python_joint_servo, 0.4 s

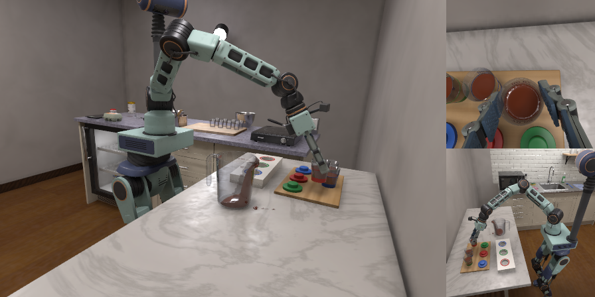R joints -136 -54 -118 91 -65 38 25, 705 -9 111, 49 12 -86, 24 -97 0, 57. Torso joints 420. Base. Camera 761 -850 351, -43 87 -25, 89 45 4
arm.servo_j([-2.381, -0.949, -2.058, 1.594, -1.138, 0.671, 0.444])
arm.gripper.move(0.057)
torso.move(0.420)
base.move(0.000, 0.000, 0.000)

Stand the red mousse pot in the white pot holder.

arm.servo_j([-2.284, -0.843, -1.947, 1.868, -1.138, 0.594, 0.424])
arm.gripper.move(0.056)
